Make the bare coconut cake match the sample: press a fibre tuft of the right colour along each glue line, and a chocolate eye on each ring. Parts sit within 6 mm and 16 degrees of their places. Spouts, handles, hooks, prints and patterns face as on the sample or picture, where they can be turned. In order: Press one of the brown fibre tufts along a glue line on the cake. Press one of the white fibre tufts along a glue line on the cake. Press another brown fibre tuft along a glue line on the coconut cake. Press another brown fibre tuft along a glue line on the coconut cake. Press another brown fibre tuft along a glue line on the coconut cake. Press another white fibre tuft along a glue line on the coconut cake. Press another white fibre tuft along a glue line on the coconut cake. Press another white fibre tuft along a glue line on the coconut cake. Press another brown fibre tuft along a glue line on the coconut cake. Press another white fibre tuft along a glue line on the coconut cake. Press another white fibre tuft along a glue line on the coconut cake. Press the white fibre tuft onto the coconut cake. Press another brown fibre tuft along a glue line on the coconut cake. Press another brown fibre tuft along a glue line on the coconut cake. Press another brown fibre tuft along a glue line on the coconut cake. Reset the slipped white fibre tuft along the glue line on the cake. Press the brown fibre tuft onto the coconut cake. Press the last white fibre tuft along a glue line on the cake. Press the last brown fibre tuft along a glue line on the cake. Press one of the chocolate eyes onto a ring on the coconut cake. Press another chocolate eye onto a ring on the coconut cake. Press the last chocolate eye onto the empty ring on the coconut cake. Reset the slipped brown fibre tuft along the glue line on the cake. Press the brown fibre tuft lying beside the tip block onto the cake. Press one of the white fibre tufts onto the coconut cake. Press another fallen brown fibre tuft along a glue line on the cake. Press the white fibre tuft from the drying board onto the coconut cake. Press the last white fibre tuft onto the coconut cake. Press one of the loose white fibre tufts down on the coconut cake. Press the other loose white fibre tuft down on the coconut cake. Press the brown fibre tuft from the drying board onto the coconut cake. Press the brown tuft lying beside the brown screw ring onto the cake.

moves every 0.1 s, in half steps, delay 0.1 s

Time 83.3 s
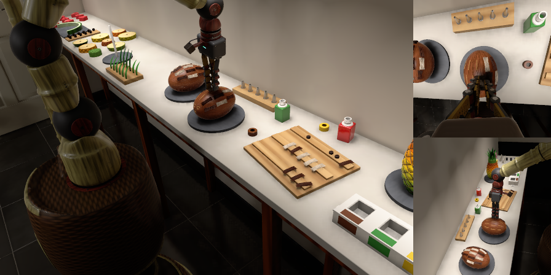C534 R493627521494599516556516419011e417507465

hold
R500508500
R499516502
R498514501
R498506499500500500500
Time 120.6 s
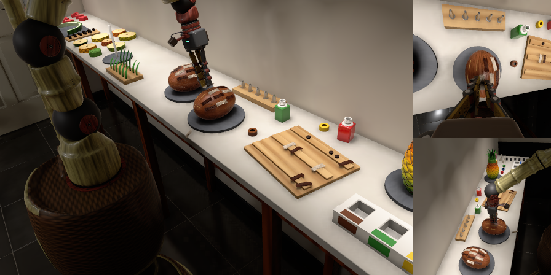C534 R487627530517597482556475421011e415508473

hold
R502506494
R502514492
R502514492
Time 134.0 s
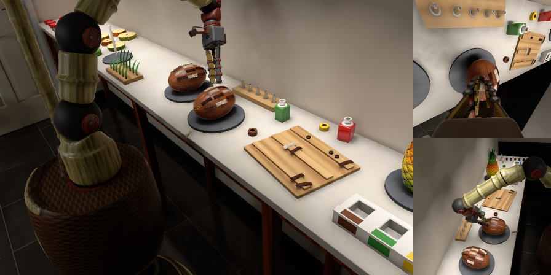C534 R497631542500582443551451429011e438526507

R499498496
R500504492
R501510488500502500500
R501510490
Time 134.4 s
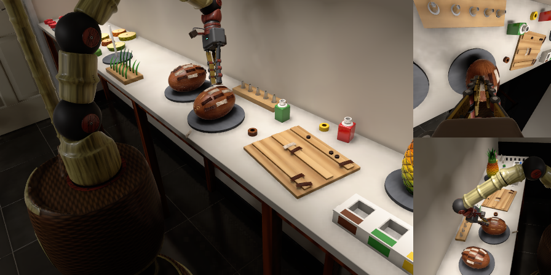C534 R497632541500582443551451429011e439526507

R500506492
hold
hold
R499496498
hold
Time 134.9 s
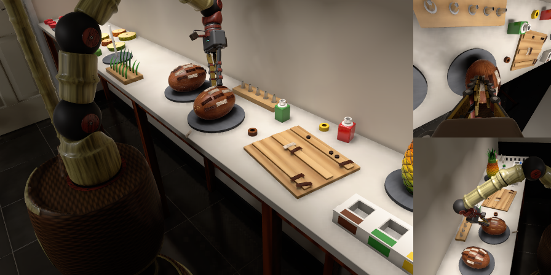C534 R497633540500582443550451429011e439526507

hold
hold
R499498498500500500507
hold
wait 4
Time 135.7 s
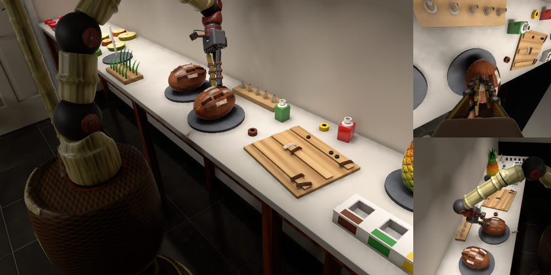C534 R497633540500582443550451429013e439526507

R499496496
hold
hold
hold
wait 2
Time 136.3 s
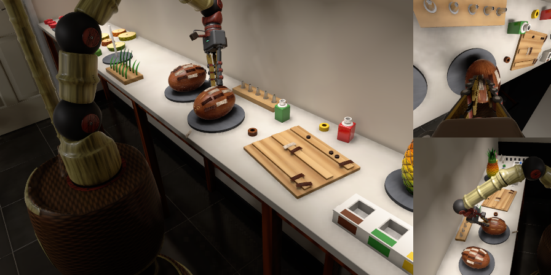C534 R497633540500582443550451429018e439526507

R499498496
hold
hold
R499498498
R498496499
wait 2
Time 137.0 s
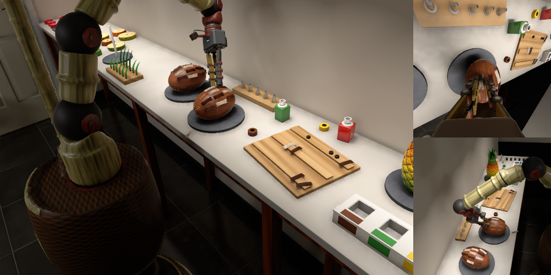C534 R497633540500582443550451429018e439526507

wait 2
R499498498501500498491
hold
R499496498
hold
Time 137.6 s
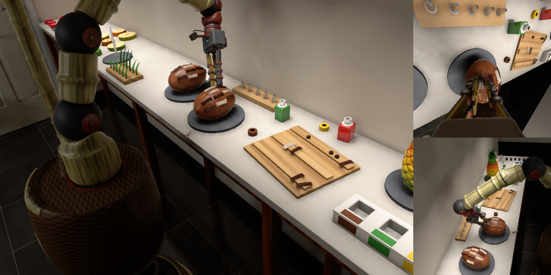C534 R497633540500582443550450429018e439526507

hold
hold
hold
hold
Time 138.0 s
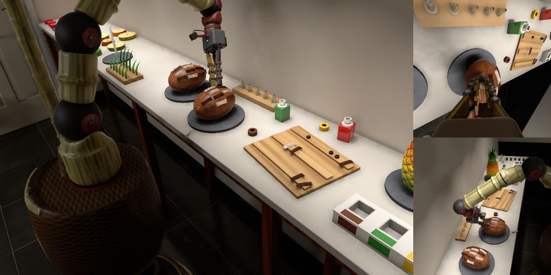C534 R497633541500582443550450429011e439526507

R499496498
R498494499
R500490500
R500488500
R500490500
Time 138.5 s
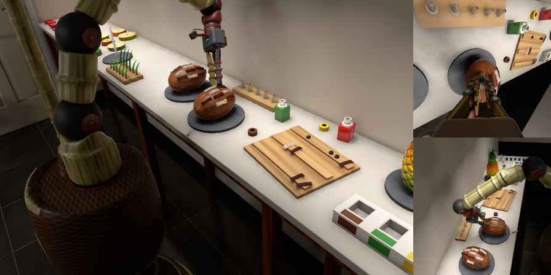C534 R497632541500582443550450429011e439526507

R500492500
hold
R499496498
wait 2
R494500492
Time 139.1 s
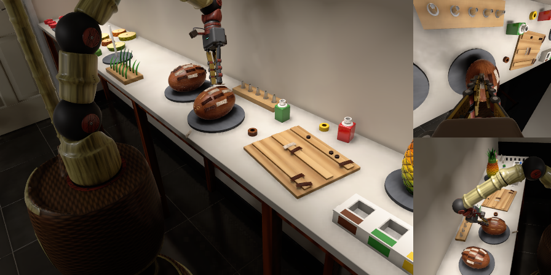C534 R497631541500582443550450429011e439526507

R489504487
R491504487502500501500
R496502493
hold
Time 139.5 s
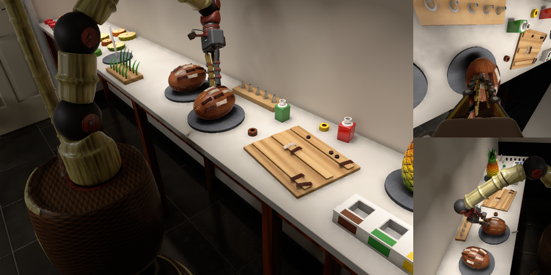C534 R496633540500582443550451429011e438525506

hold
R499498496500500500507
hold
hold
hold
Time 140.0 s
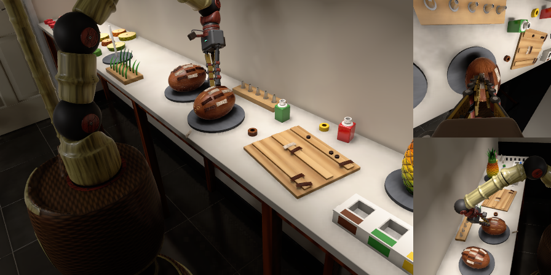C534 R496633540500582443550451429011e438525506

hold
hold
R499498498
hold
R499496498
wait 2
R499488504
